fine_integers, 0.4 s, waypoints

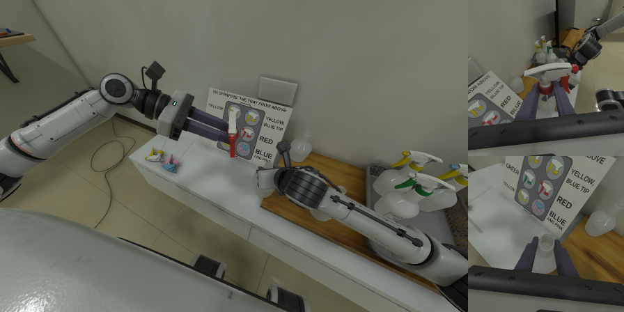R 502 22 547, 65 30 -70, 42 -91 1, 37. L 443 135 726, 26 -86 -43, -96 -29 1, 32. Base. Camera 144 25 996, 63 21 -74, 32 -95 0
50214,2151,54657,-26921,-6046,-11273,3668,44324,13511,72570,17855,-13247,11199,3230,0,0,0

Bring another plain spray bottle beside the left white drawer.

46685,6758,52266,-26662,-6550,-11070,3062,44326,13524,72568,17853,-13242,11197,2258,0,-1,-1
